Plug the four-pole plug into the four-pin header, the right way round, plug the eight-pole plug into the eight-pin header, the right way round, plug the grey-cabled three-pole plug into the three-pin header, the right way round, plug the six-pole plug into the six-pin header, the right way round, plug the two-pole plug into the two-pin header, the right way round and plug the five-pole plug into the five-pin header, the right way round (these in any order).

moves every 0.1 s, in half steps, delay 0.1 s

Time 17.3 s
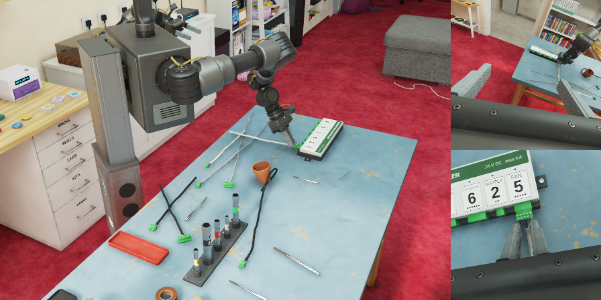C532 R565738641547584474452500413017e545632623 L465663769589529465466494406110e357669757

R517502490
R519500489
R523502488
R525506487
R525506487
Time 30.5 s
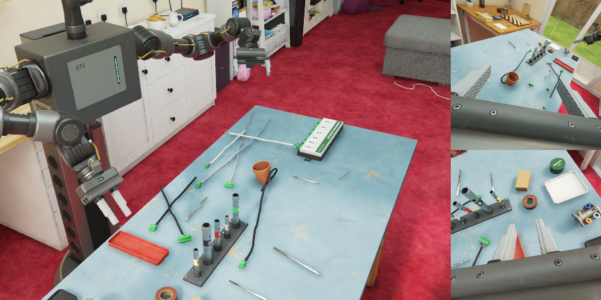C532 R423696480554571454435500424033e340617478 L523663644500529404400494499110e474669740

B491501482
R505502501
R504500500 L501500502
hold
R502500499
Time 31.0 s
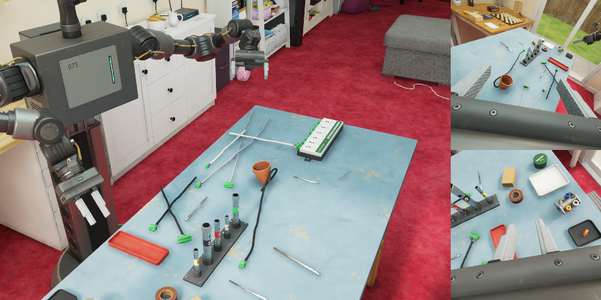C532 R415696480552571452432500427033e334617480 L521663640496529405400494503110e475669738

L498500501
hold
hold
hold
L490516492502504499495 B500500500
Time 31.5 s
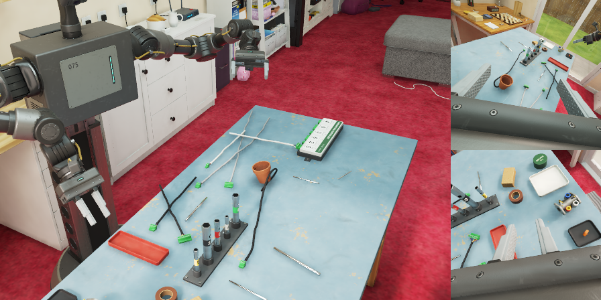C532 R415696480552571452432500427033e334617480 L521663640495529405400494503110e475669738

L477534486505508497484
L462560476510514497500
L452576471513516494477
L443590464515520493500
L440596462515522493488
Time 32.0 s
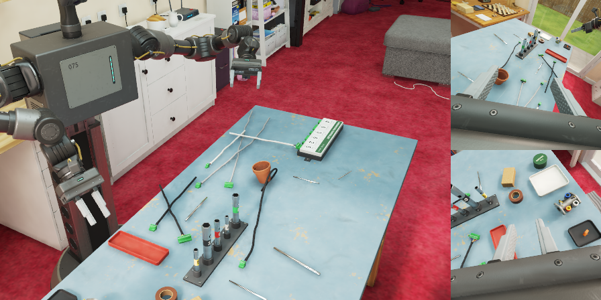C532 R415696480552571452432500427033e334617481 L513675635488536408401497512082e475670738

L440598462515524493500
L441598463516522492487
L440598462515522491500
L440598462516522492488
L441598463515524493500
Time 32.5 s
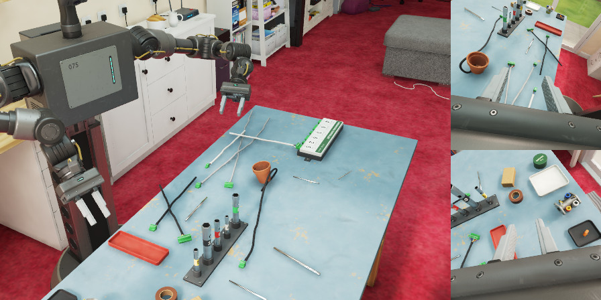C532 R415696480552571452432500427033e334617481 L499699626473548417405500530050e481667734

L442598465516522492489
L443598464514522492500
L443598464515520493497
L451592469511514496500
L460584473507508496500
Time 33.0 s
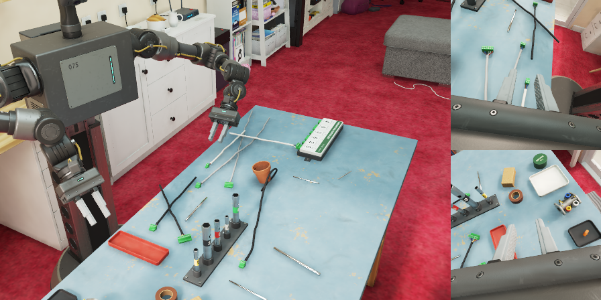C532 R415696480552571452432500427033e334617481 L485723617462560429412500547031e486679722

L471568480
L480550486e484542482
L490528495
hold
hold
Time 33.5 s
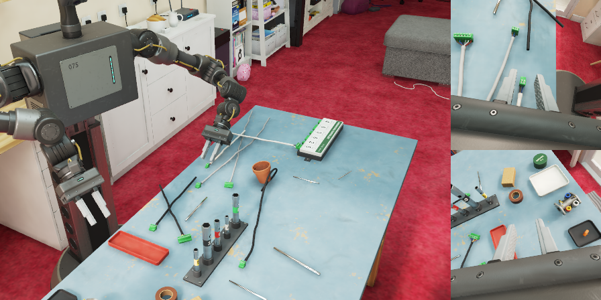C532 R415696480552571452432500427033e334617481 L479736613461561431413500549031e483688718

hold
L502510499500502500500
L503520501
L503524501500504500500
L503520501
L502514499
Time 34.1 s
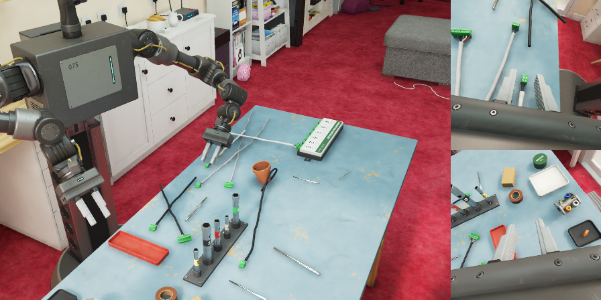C532 R415696480552571452432500427033e334617480 L480740613460561432414500551031e483689716

L500508500
hold
hold
L500500500500500500470
hold
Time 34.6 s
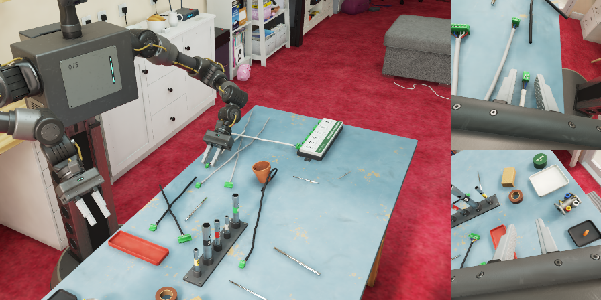C532 R415696480552571452432500427033e334617480 L480741613460561432414500551031e483690716

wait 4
L500502500
hold
hold
L503480505503500498500
L506454510507500496500
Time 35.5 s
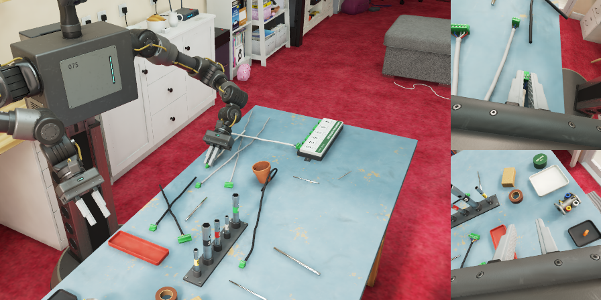C532 R415696480552571452432500427033e334617481 L480741613460561432414500551010e483689716

L509422515512500493500
L510404520515500493500
L513390522516502492500
L516386523515500491500
L525386527517494490500e538408505
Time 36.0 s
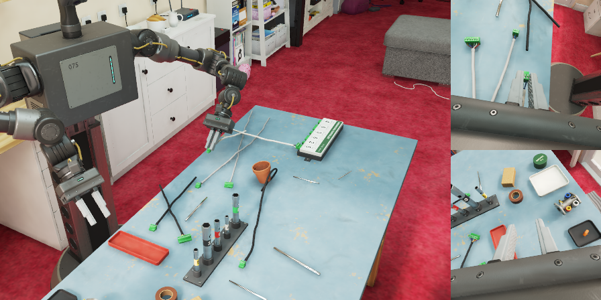C532 R415696480552571452432500427033e334617481 L482720618464571439414500551010e492674718

L535392530516488492500e532396511
L553414533513476494500e513398529
L564442532508466498500e497414537
L570472530503460498500e481428546
L573488528502458499500e476436545
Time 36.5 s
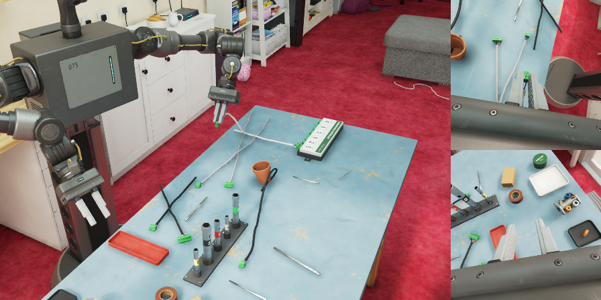C532 R415696480552571452432500427033e334617481 L494700625479579442406500534010e494651725

L572498527500458500500
L573500528500456500500
L572500527500456500500
L570500528499458498500
L571500529499458498500
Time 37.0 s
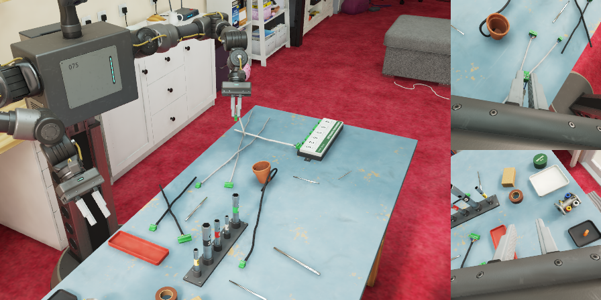C532 R415696480552571452432500427033e334617481 L511699632500579438400499499010e489637732

L572500531499456498500
L571500529500458500500
L569500529500458500500
L570500530502458499500
L570500530502456499500
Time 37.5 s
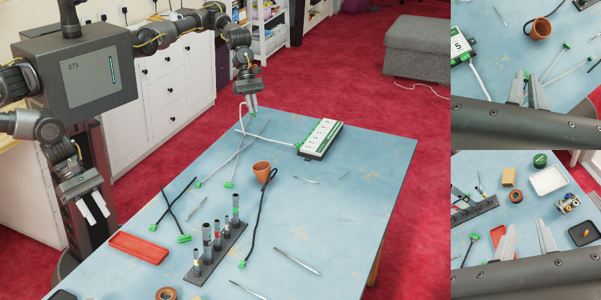C532 R415696480552571452432500427033e334617481 L528699639522579442406500465010e487631734

L571500532500456500500
L570500530500458500500
L569500533502458499500
L568500531502458499500
L571504532499456498500
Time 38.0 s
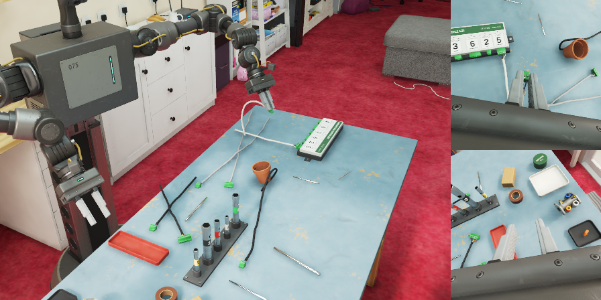C532 R415696480552571452432500427033e334617481 L545699647541579454425500434010e489637733

L570514530498458497500
L569542526496462493500
L567570518494468490500
L552598506491478485500e498566492
L539610495489488481500
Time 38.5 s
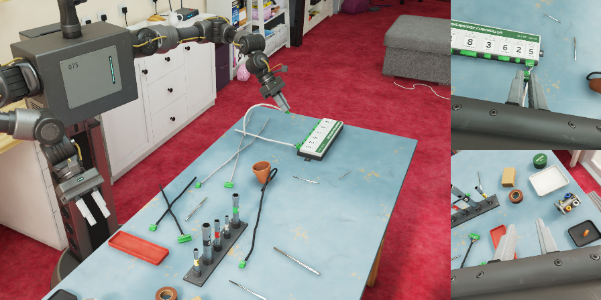C532 R415696480552571452432500427033e334617481 L562708653556575466449500414010e491650729

L525614492489496478500
L520606490490498480500
L515590491492500484500
L514568489493500488500
L519536489495500491500
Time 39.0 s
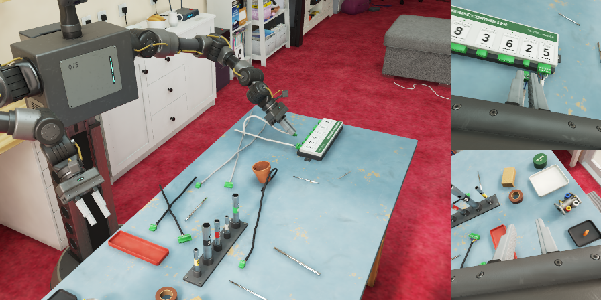C532 R415696480552571452432500427033e334617480 L568733651567564463452500412010e487669727

L520514486
L514502489
L506500494
hold
hold
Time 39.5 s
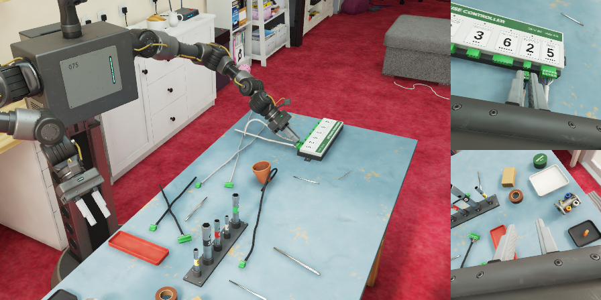C532 R415696480552571452432500427033e334617480 L572736649569561462452500412010e487673724

hold
L503500498
L508500498500502500500
L508500498
L506498499
L507498496
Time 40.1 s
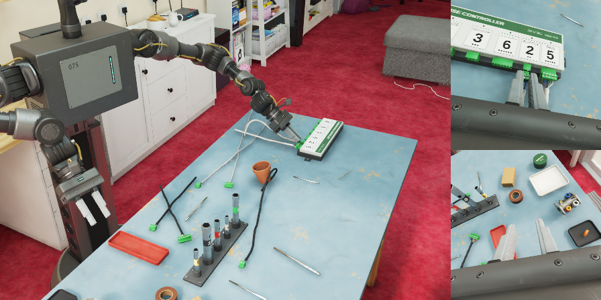C532 R415696480552571452432500427033e334617481 L573736648569562461451500413010e488674723

L507500496
L507500496
hold
hold
L509500495
L512502493498500497500
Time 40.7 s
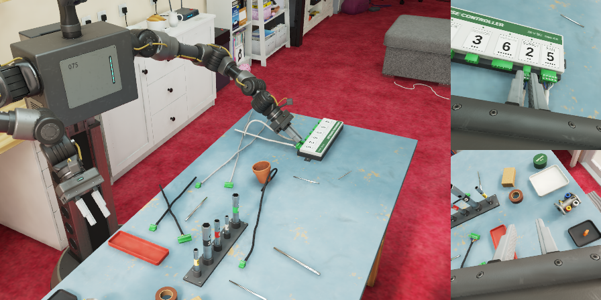C532 R415696480552571452432500427033e334617480 L573736648568562461451500413010e488674723

L515502491
L518502491497500495500
hold
hold
L503502498500498500500
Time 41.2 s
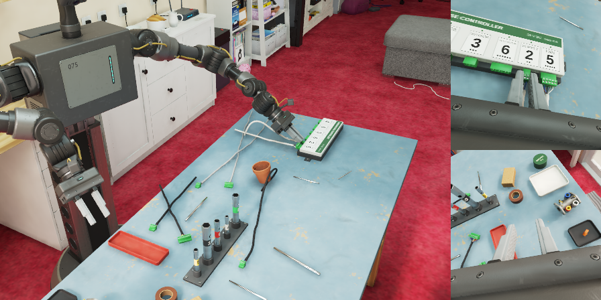C532 R415696480552571452432500427033e334617480 L575736647569560461451500413010e488676722

L498500501
L497500502
L496500500500500500500
L497500499
hold
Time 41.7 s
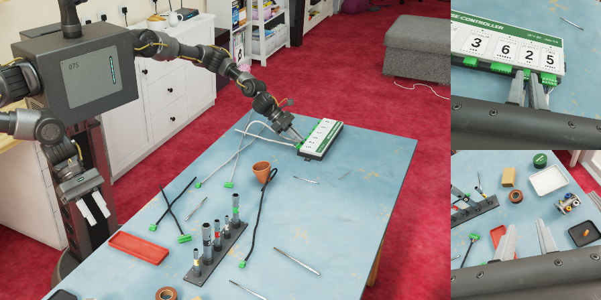C532 R415696480552571452432500427033e334617480 L575736647570560462452500412010e488675722

hold
L497500499500502500510
L497500499500502500508
hold
hold
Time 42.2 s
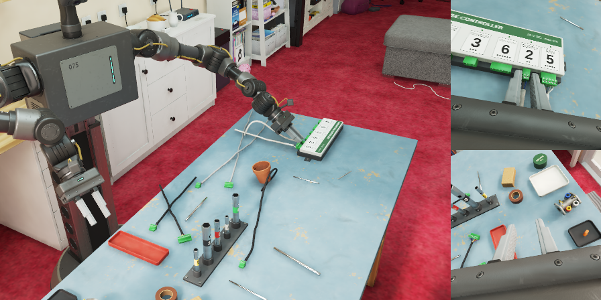C532 R415696480552571452432500427033e334617480 L574736647570560461451500413018e488675722

L493488504
L485466509
L464452503501506502500
L442454481503520501500
L421470459503532501503
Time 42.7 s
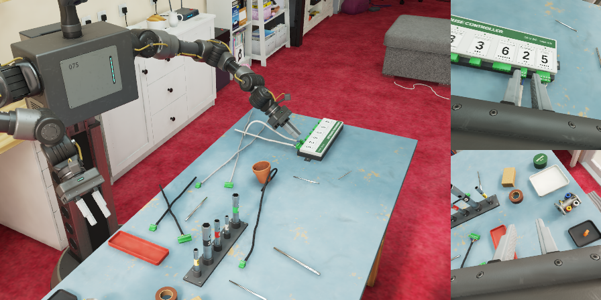C532 R415696480552571452432500427033e334617481 L568729647567561458447501415018e488667727

L417484443503538501500
L415496437504540502500
L413500433504544502500
L413498438504544502500
L413496438503544501500
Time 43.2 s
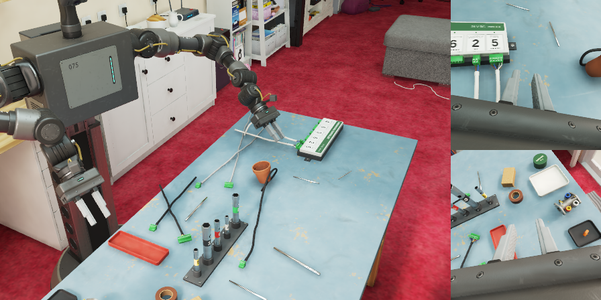C532 R415696480552571452432500427033e334617481 L548727632550563440422502438021e488663729

L413496438503542501503
L412498436503542501500
L413498438504542502500
L413498441504542502500
L413496441504542502500
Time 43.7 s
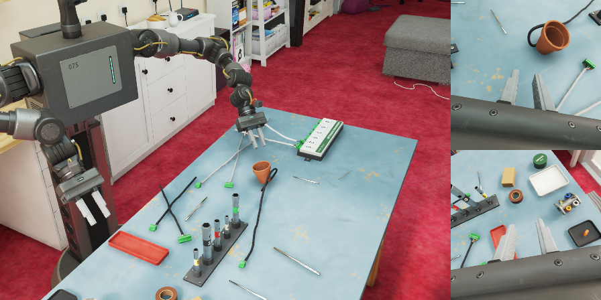C532 R415696480552571452432500427033e334617480 L527726617526566429405503468024e490667725

L410496440504544502500
L413498441504542502504
L414498442503542501500
L411498442503542501505
L412496443504542502500
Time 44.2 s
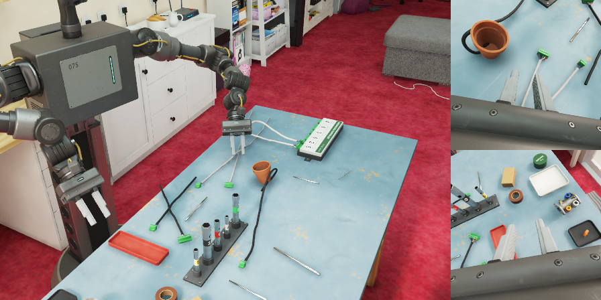C532 R415696480552571452432500427033e334617481 L505726603500568426400503503029e493676715

L412498443504542502500
L412496443505544501500
L411498446505544501500
L413498445503542501500
L419514451503536501503
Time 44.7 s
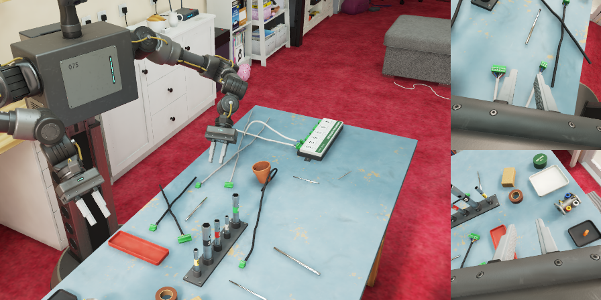C532 R415696480552571452432500427033e334617481 L484725589474570434408501538029e498683696

L428538455503528501500
L449554465503516501500
L465554477
L482538490
hold
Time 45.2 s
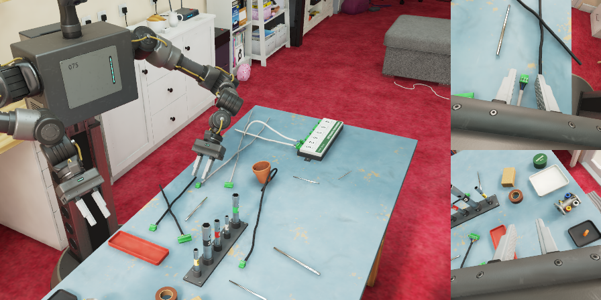C532 R415696480552571452432500427033e334617481 L472736581465571439413500550032e496691684

hold
hold
hold
L502510499500502500500
L503520501500506500500
L501526502
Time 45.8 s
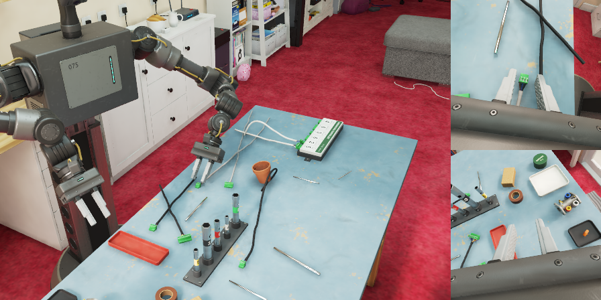C532 R415696480552571452432500427033e334617480 L472738581464571439414500551032e496692684

L503522501500506500500
L500514500
L500506500
L500502500
hold
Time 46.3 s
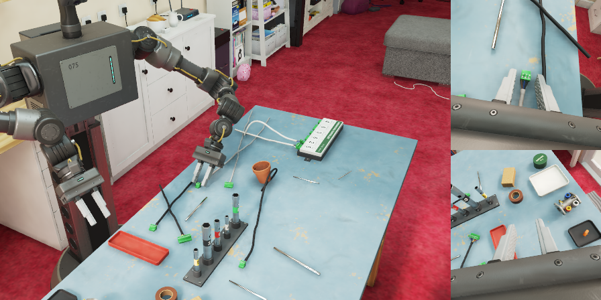C532 R415696480552571452432500427033e334617480 L473741581462571440416500554032e495693684

L500500500500500500468
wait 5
L500502500
hold
hold
L503482505
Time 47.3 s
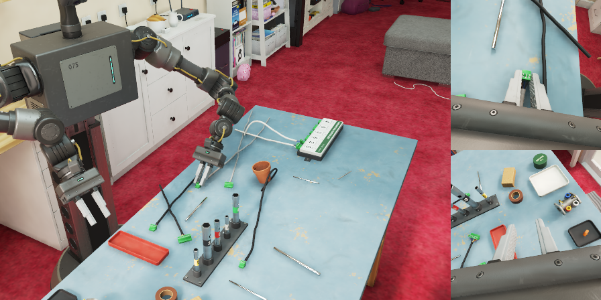C532 R415696480552571452432500427033e334617480 L473741581462571440416500554015e495693684

L507458512502500499500
L514426520503500498500
L515406526505500497500
L518390529505500497500
L519386531505500497500
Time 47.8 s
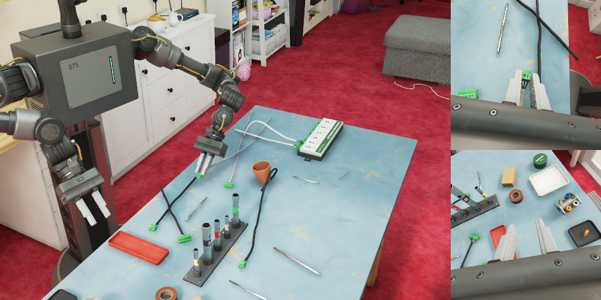C532 R415696480552571452432500427033e334617480 L475727586464573442415500553015e501683686

L521384532505500497500e539410511
L521384532506500499500e539394518
L524384537506498499500e534384529
L527390545506492499500e519394540
L535402558505484497500
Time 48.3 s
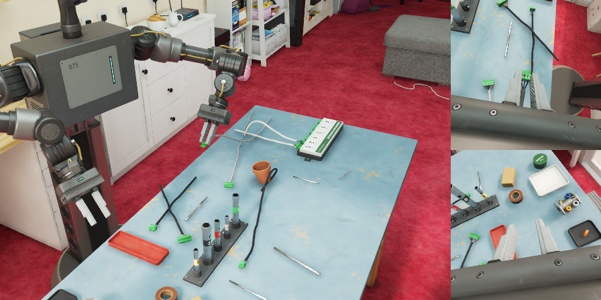C532 R415696480552571452432500427033e334617481 L480699593466576444414500552015e509659692

L542416570503474498500
L546442577503466501500
L549464580503460501500
L546484577500458500500
L545494575500458500500
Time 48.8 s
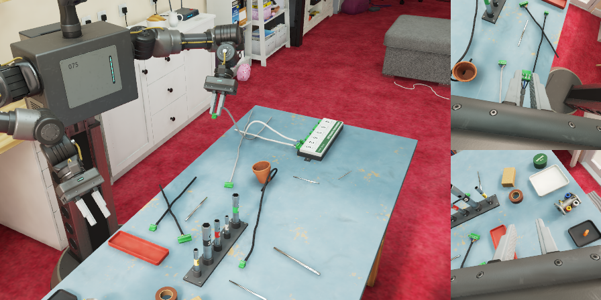C532 R415696480552571452432500427033e334617480 L491684611482578440404500528015e502646713

L545500575500458500500
L544500576500458500500
L544500576500458500500
L545500578502458499500
L546500577502458499500
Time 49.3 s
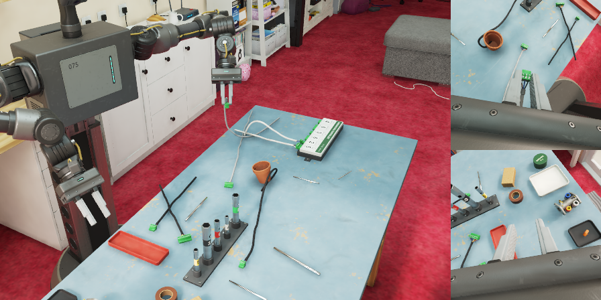C532 R415696480552571452432500427033e334617480 L501683629504578437400500493015e487634735

L544500576500458500500
L544500576500458500500
L545500578500458500500
L546500580500458500500
L544500581500458500500
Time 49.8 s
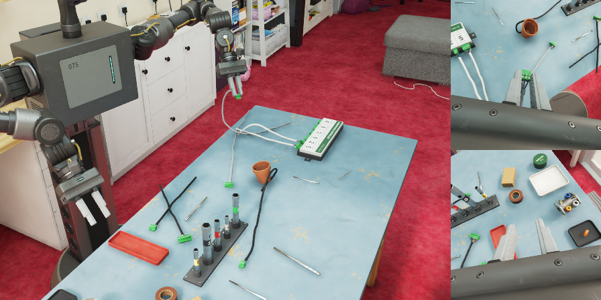C532 R415696480552571452432500427033e334617480 L512683648526578443409500459015e471622746

L543500579502458499500e452478524
L545502578502458499500
L552508578500458500500
L562518575500458500500
L577536566499460498500
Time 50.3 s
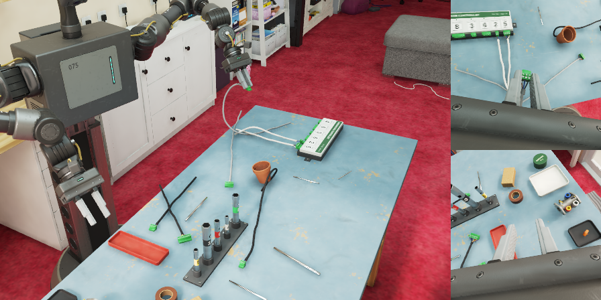C532 R415696480552571452432500427033e334617481 L524684667544578455429500430015e462617750

L591552550500466496500
L597568530499474494500
L597576509497484495500
L593580495497490495500
L592580489497494495500
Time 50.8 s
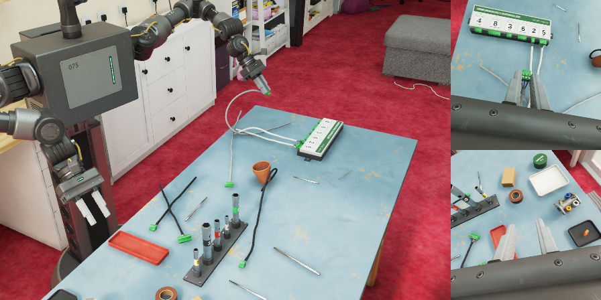C532 R415696480552571452432500427033e334617481 L546698676555576465446500416015e472625746

L589580486499494494500
L591582485499496494500
L590582483497496495500
L590584483497496495500
L579586483497496495500
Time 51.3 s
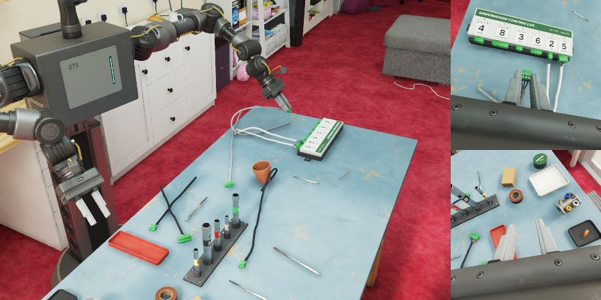C532 R415696480552571452432500427033e334617481 L568718673559573466450500413015e487640734

L562586483
L540574485500498496500
L526556485
L518530484499500498500
L520512483
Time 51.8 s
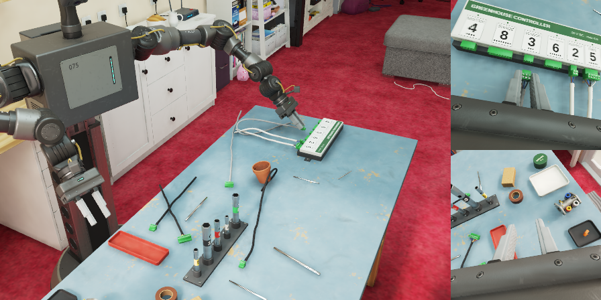C532 R415696480552571452432500427033e334617481 L580735670562571466452501412015e494652724

L514502489
hold
hold
L500498500
hold
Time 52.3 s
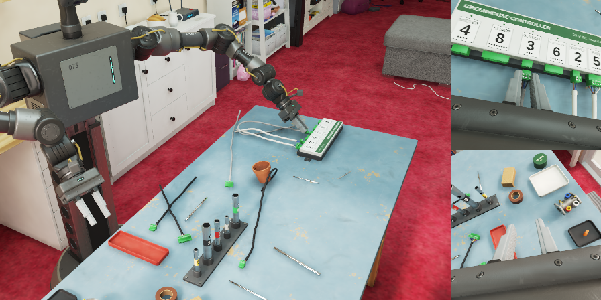C532 R415696480552571452432500427033e334617481 L582736669562571466451500413015e495653723

hold
L504502500
L508502498
L508500498
L507500496
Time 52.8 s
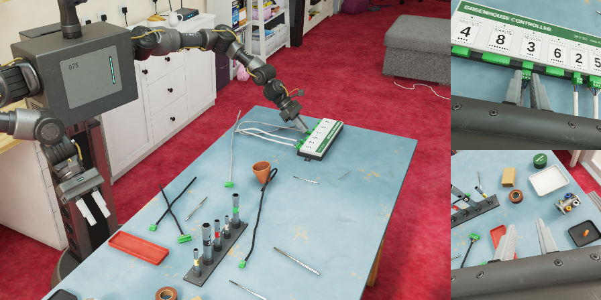C532 R415696480552571452432500427033e334617481 L583736668562571466451500413015e496654722

L507500496
L509500495
L512502493
L515502491498500497500
L520504490
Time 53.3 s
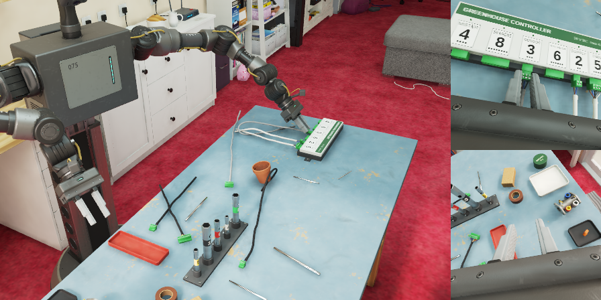C532 R415696480552571452432500427033e334617481 L584736668561571466451500413015e496655721

L523504488497500495500
hold
hold
L506504499500498500500
L498502501
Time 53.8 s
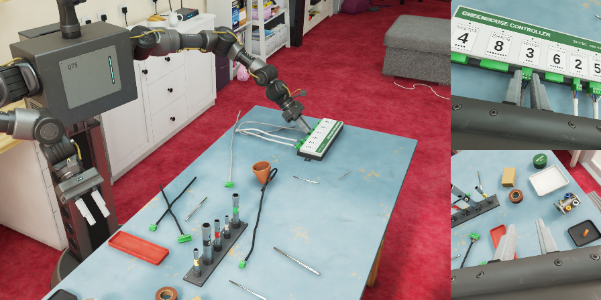C532 R415696480552571452432500427033e334617481 L586736667562570465451500413015e497656720

L497502502
hold
hold
L497502499501500502510
L497502499501502502508
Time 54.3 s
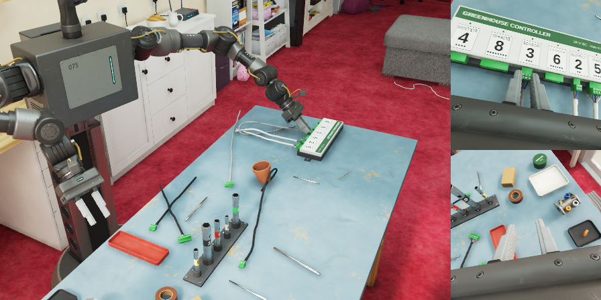C532 R415696480552571452432500427033e334617481 L585736667563570466452500412019e497655720

hold
L501498502500500500500
L499494503
L490478506
L477458505500502500503
